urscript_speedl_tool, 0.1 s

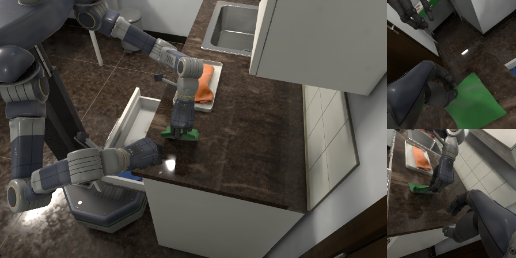R -106 685 419, 19 97 18, 71 -26 65, 30, tips 15 25 124, 24 69 125, 6 69 125, -10 40 66, -21 39 59. L -28 770 590, 1 100 4, 21 -4 98, 0, tips 16 -42 123, 23 -57 125, 6 -56 124, -10 -43 56, -22 -42 51. Base. Camera 1761, 3 79 62, 100 -3 0

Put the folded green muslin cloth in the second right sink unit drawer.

speedl(in_tool([0.000, 0.000, 0.000, 0.00, 0.00, 0.00]), a=5) # right
rq_move(176) # right
set_thumb([0.000, 0.000, 0.000]) # right
set_index([0.000, 0.000, 0.000]) # right
set_middle([0.000, 0.000, 0.000]) # right
set_ring([0.000, 0.000, 0.000]) # right
set_little([0.000, 0.000, 0.000]) # right
speedl(in_tool([0.019, 0.034, -0.117, 0.11, 0.04, 0.01]), a=5) # left
rq_move(255) # left
set_thumb([0.000, 0.000, 0.000]) # left
set_index([0.000, 0.000, 0.000]) # left
set_middle([0.000, 0.000, 0.000]) # left
set_ring([0.000, 0.000, 0.000]) # left
set_little([0.000, 0.000, 0.000]) # left
set_base([0.000, 0.000, 0.00])
